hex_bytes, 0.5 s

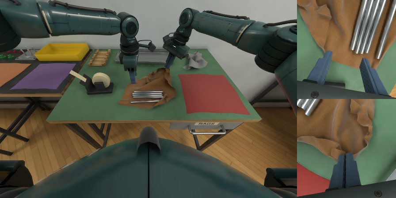R 101 316 496, -27 96 0, -73 -21 65, 2. L -69 318 401, 0 100 0, -1 0 -100, 50. Base. Head 0 50. Camera 1227, 0 77 64, 100 0 0

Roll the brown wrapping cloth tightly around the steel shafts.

800800800800800800FFF79B7907F084483A804729800800800800800
